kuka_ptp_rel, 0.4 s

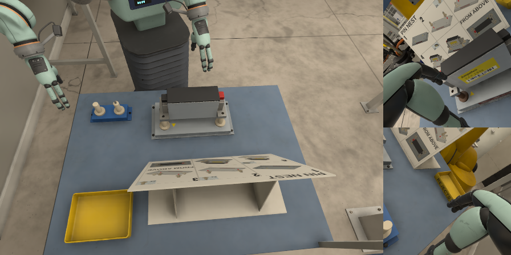R joints 54 121 -47 127 103 -51 53, 423 -398 179, 0 1 -100, 100 0 0, 81, tips 13 -10 103, 18 89 104, 3 90 105. L joints 101 46 -68 117 104 -116 130, 468 27 198, 0 0 -100, -100 0 0, 81, tips 13 10 103, 18 -89 104, 3 -90 105. Torso joints 227. Base. Camera 926 -225 677, -43 22 -87, 42 91 3

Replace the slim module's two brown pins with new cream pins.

R: PTP_REL {A1 -0.34, A2 -2.90, A3 1.26, A4 0.36, A5 -1.87, A6 -1.72, A7 2.04}
R: GRIP(74.3)
R: SET_thumb({thumb_x 0.0, thumb_y 9.0, thumb_z 1.0})
R: SET_index({index_x 0.0, index_y -9.0, index_z 1.0})
R: SET_middle({middle_x 0.0, middle_y -9.0, middle_z 0.0})
L: PTP_REL {A1 -1.29, A2 -2.05, A3 1.45, A4 -3.72, A5 -2.21, A6 1.48, A7 -5.54}
L: GRIP(78.9)
L: SET_thumb({thumb_x 0.0, thumb_y -5.0, thumb_z 1.0})
L: SET_index({index_x 0.0, index_y 5.0, index_z 1.0})
L: SET_middle({middle_x 0.0, middle_y 5.0, middle_z 0.0})
SET_base({forward -0.2, left 0.3, turn_left 0.02})
